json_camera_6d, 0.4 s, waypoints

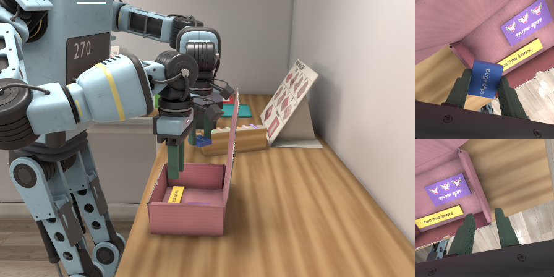R -66 64 870, -2 95 31, -19 30 -94, 30. L -20 -1 1069, -1 95 32, -79 19 -59, 39. Base. Camera 494, 1 -95 -31
{"right": {"position": [-0.066, 0.064, 0.870], "rotation": [0.982, 0.075, -0.172, -0.187, 0.301, -0.935], "gripper": 0.030}, "left": {"position": [-0.020, -0.001, 1.069], "rotation": [0.617, 0.255, -0.744, -0.787, 0.189, -0.588], "gripper": 0.039}, "base": [0.000, 0.000, 0.000]}

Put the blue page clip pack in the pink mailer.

{"right": {"position": [-0.066, 0.064, 0.871], "rotation": [0.982, 0.075, -0.172, -0.187, 0.300, -0.936], "gripper": 0.030}, "left": {"position": [-0.020, -0.001, 1.070], "rotation": [0.617, 0.254, -0.744, -0.787, 0.189, -0.588], "gripper": 0.001}, "base": [0.009, -0.059, 0.001]}
